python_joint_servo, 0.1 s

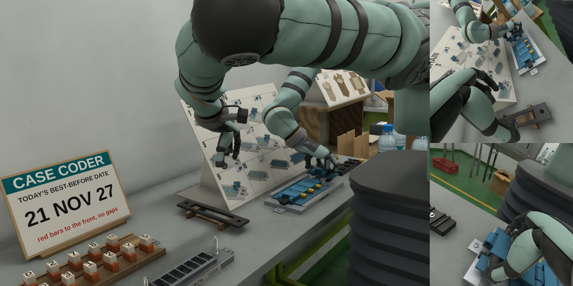R joints 98 19 -121 85 -71 90 42, 322 -95 36, -1 -38 -93, -100 0 1, 24, tips 13 14 91, 13 64 91, 6 38 53. L joints 44 97 -55 127 125 -46 -29, 351 272 152, 0 -1 -100, -34 94 -1, 33, tips 13 -8 92, 13 -71 92, 5 -37 62. Torso joints 308. Base. Camera -141 850 395, 66 -71 -25, -74 -67 -5
right.servo_j([1.709, 0.327, -2.106, 1.484, -1.237, 1.565, 0.725])
right.gripper.move(0.024)
right.move_thumb(0.013, 0.014, 0.091)
right.move_index(0.013, 0.064, 0.091)
right.move_middle(0.006, 0.038, 0.053)
left.servo_j([0.767, 1.695, -0.961, 2.212, 2.176, -0.805, -0.513])
left.gripper.move(0.033)
left.move_thumb(0.013, -0.008, 0.092)
left.move_index(0.013, -0.071, 0.092)
left.move_middle(0.005, -0.037, 0.062)
torso.move(0.308)
base.move(0.000, 0.000, 0.000)

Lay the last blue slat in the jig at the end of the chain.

right.servo_j([1.695, 0.327, -2.105, 1.478, -1.238, 1.553, 0.720])
right.gripper.move(0.009)
right.move_thumb(0.014, 0.023, 0.089)
right.move_index(0.015, 0.054, 0.088)
left.servo_j([0.767, 1.695, -0.961, 2.211, 2.177, -0.805, -0.515])
left.gripper.move(0.034)
left.move_thumb(0.013, -0.008, 0.093)
